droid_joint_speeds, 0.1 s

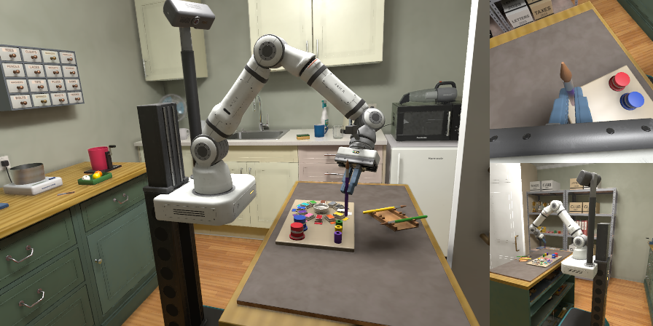R joints 1 34 100 -40 69 131, 550 -140 183, -25 -60 -76, -94 35 3, 8. Torso joints 560. Base. Camera 586 -1019 486, -35 91 -24, 94 34 -7

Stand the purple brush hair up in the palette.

[-0.02, 0.15, 0.05, -0.09, -0.14, 0.22, 0.95, 0.000, 0.000, 0.000, 0.00]
